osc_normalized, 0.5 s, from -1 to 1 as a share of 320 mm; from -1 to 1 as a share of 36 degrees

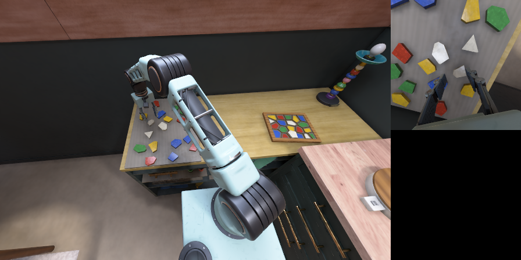R 579 344 899, 0 0 -100, -56 83 0, 58. Base. Head -6 54. Camera -7 128 1540, 58 -6 -81, -10 -100 0

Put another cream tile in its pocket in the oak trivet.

[0.008, 0.032, -0.025, -0.006, -0.002, -0.012, 0.16, 0.000, 0.000, 0.000, 0.000, 0.000]
